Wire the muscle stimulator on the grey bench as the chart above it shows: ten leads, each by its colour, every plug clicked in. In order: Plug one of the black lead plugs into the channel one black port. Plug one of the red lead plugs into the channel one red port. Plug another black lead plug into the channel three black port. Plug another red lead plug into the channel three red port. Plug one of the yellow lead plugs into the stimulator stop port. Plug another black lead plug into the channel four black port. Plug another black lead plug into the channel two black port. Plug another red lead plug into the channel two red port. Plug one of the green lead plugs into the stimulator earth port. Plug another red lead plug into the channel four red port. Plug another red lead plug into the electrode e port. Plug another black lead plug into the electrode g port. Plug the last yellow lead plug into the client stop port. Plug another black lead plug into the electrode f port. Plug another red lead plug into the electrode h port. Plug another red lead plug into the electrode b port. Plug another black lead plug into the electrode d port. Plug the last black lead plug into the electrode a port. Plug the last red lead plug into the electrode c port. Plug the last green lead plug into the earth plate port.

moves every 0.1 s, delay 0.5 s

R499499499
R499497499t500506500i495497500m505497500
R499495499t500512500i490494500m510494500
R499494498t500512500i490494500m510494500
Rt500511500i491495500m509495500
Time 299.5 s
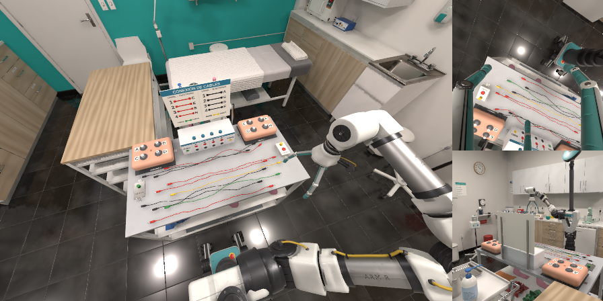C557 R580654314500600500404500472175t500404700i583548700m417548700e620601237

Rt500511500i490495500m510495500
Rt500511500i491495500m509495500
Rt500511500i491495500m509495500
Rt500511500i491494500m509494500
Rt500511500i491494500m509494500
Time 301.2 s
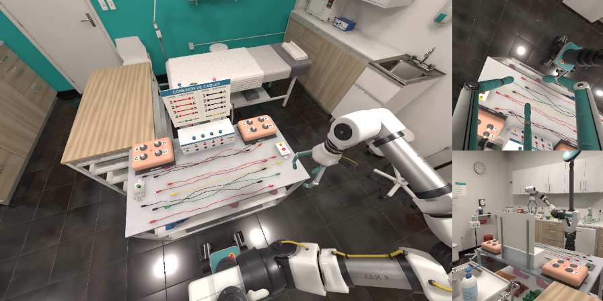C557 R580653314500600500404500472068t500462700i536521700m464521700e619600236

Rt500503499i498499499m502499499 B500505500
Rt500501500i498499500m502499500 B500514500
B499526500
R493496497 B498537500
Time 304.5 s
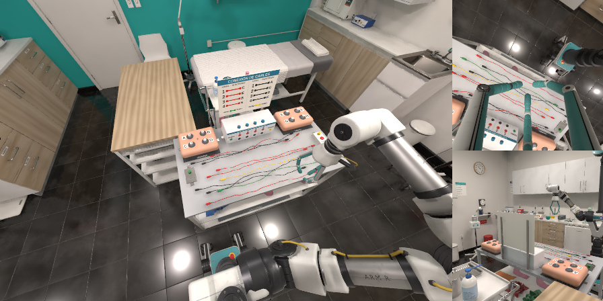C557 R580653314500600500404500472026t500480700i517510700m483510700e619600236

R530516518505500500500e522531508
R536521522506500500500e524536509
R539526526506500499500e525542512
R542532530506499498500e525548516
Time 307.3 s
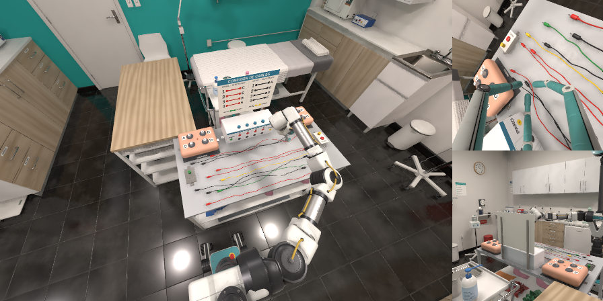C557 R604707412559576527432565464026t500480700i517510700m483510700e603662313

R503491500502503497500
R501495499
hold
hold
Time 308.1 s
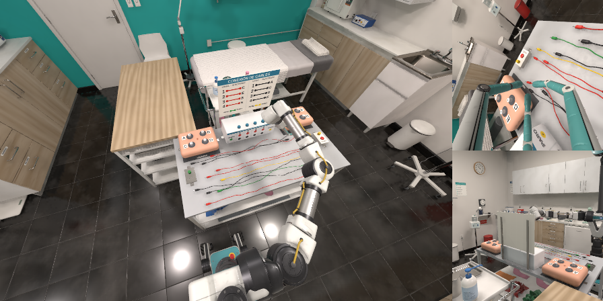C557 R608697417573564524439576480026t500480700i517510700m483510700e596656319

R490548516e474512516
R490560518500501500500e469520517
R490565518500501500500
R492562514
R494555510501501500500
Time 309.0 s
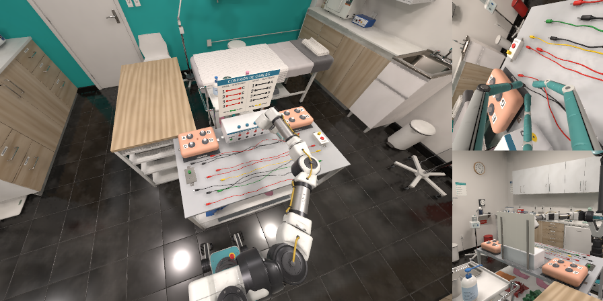C557 R604723425573564522439577481026t500480700i517510700m483510700e583663325

hold
hold
hold
hold
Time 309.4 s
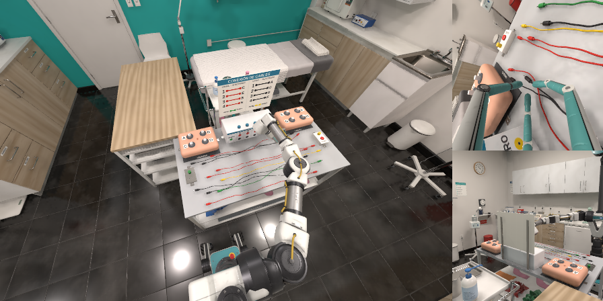C557 R603735427574564522439577482026t500480700i517510700m483510700e578668327

hold
hold
R500497498
hold
hold
Rt500498500i496497500m504497500
hold
Ri496497500m504497500
R499498498
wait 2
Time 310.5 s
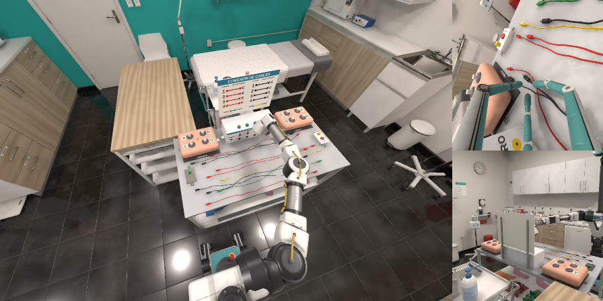C557 R603735427573564522438577482026t500480700i516510700m484510700e578668327

hold
hold
hold
R506500500
R513502501500499500500
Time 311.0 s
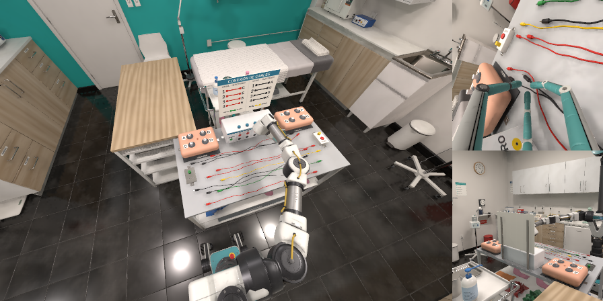C557 R603735427573564522438577482020t500478700i512506700m488506700e578668327

R522505503
R527507504500499500500
R528508504500499500500
R525508504
R517508502500499500500
R509508500
R502507501
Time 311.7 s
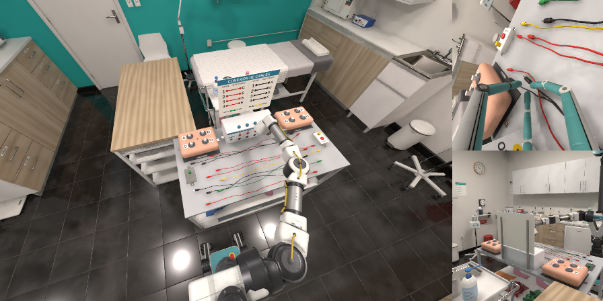C557 R608737428573564522439577481020t500478700i512506700m488506700e579669327

R499504502
R497502506
R496499510
R494498514501500500500i499501500
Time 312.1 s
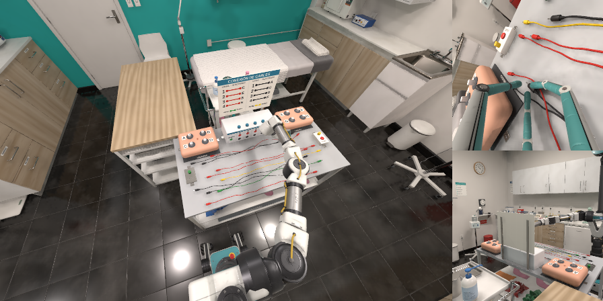C557 R615740430573565522439576480020t500478700i512506700m488506700e579671326

R494497512i498502500
R494494507i497503499
R495488501i497503499e471497505
R490485497i498503499e505496499
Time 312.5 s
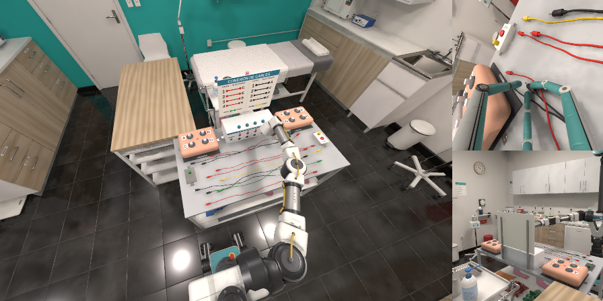C557 R616742432573565523439576480020t500478700i512506700m488506700e573672328

R483485492i501500500e525496496
R476488487i502498501e530494495
R472490484
R472491485499500500500
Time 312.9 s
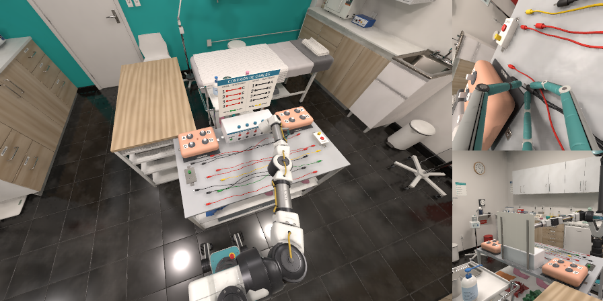C557 R614742437573565523438576480019t500478700i510507699m488506700e557671332

R475492488
R483494492
hold
R496497496500500500500
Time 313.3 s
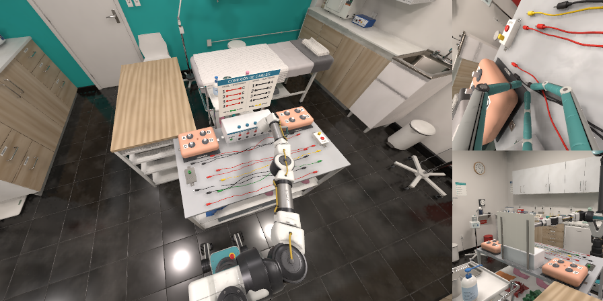C557 R609737435573564523439577481020t500478700i511508699m488506700e567668330

hold
hold
hold
hold
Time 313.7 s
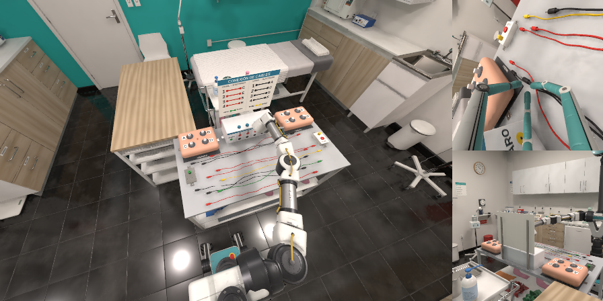C557 R602736432573564523439577480020t500478700i511507700m488506700e569666330

Rt500497500i502501500m498501500
hold
Rm499501500
Ri501500500
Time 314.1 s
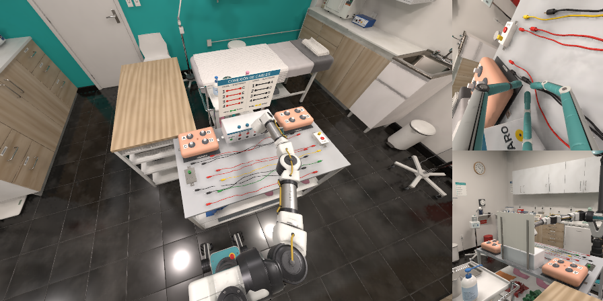C557 R601735432573564523439577480020t500478700i511507700m488506700e570666330

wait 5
R505499499500498500500
R511501501500495500500
R521504503500491500500
R526506504501488500500
R528507504501487500500
R526508504500488500500
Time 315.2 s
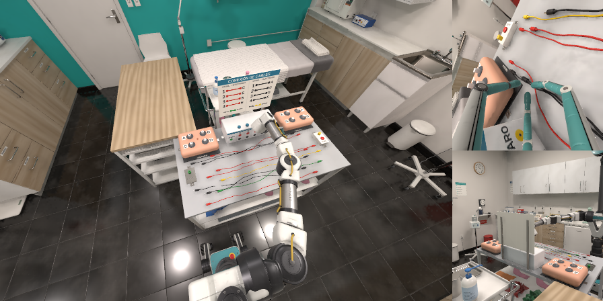C557 R601736432573564523439577480024t500475700i513508700m487508700e570666329

R518509503500492500500
R510509502
R503508500
R501506499
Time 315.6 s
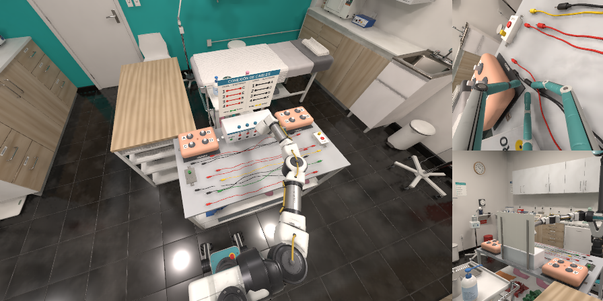C557 R609738435570564532442577473024t500475700i513508700m487508700e579667326

hold
hold
hold
hold
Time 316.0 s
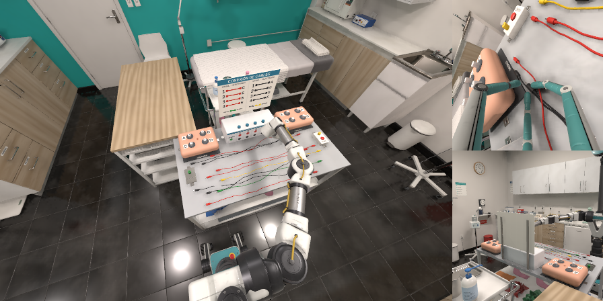C557 R613741436567564536444577469024t500475700i513508700m487508700e583668325

hold
hold
Ri495498501m505497500
hold
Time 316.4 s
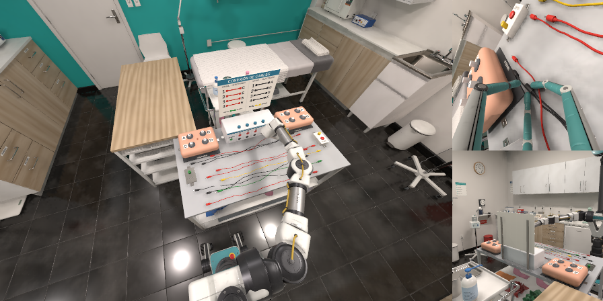C557 R613742437567564536444577469024t500475700i513507699m487508700e583669325

Ri494497500m506497500
Ri492498499m507497500
Ri490498498m508498499
Ri488499497m511498497
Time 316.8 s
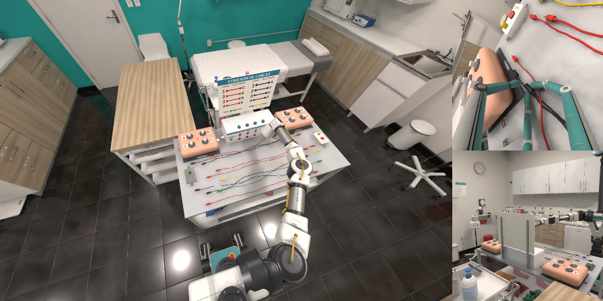C557 R613743437567564536444577469023t500475700i512506700m488507700e583669325

Ri487500496m513499496
Ri486501496m513500496
R499498498500499500500m514501496
hold
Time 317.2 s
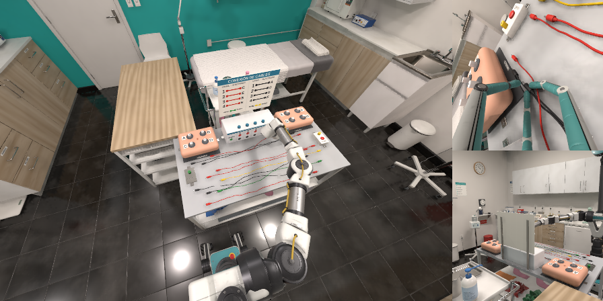C557 R613743436567564536444577469019t500475700i510504701m489505702e583669325

hold
hold
R499497498
R500494498
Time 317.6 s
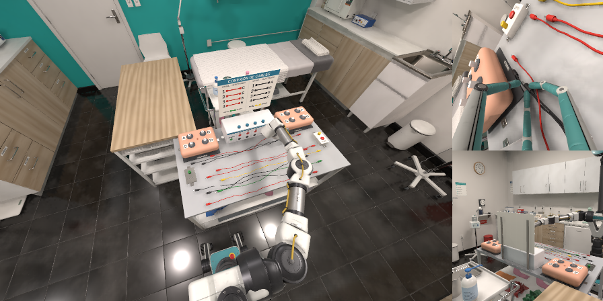C557 R613743437567564537444577469019t500475700i509505701m489505702e583669325

R502488494
R504483489
R510485478
R514492470
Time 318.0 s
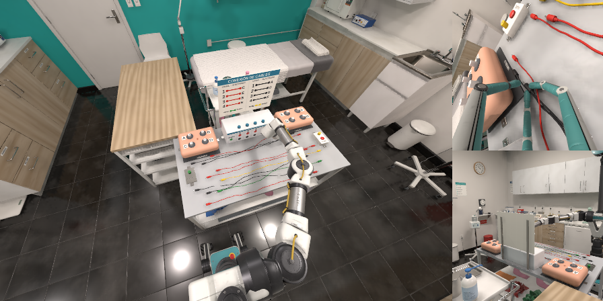C557 R613743437567564537444577469019t500475700i509505701m489505702e583669325

R514502472
R510509480
R504511489
R501508495
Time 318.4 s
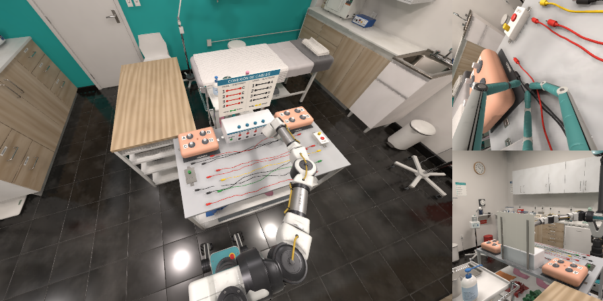C557 R615739434567564537444577469019t500475700i509506701m489507702e589666322

R500503497
hold
hold
hold
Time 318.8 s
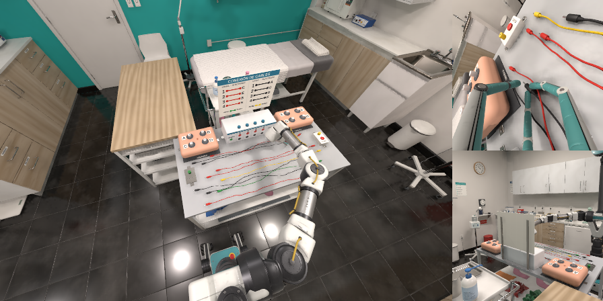C557 R618741427567564537444577469019t500475700i509506701m489507702e597666318

hold
Ri505503500m496502500
Rm495503500
Ri504502499m495504500
